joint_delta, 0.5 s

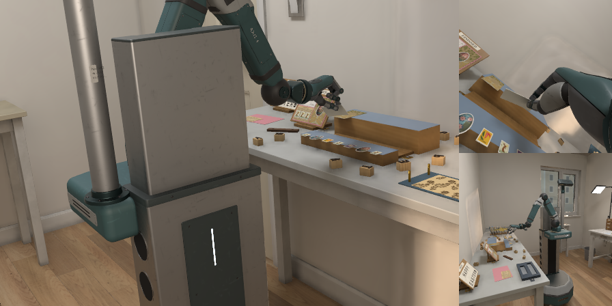R joints 90 20 133 -52 0, 76 -570 941, 0 -67 -74, 0 -74 67, 0, tips 15 39 124, 16 53 125, 6 44 70. Torso joints 527. Base. Camera -1087 519 1283, 82 -51 -28, -55 -83 -8

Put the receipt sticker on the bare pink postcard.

R499500500500499500t500501500i500499499m500500500 B615500501
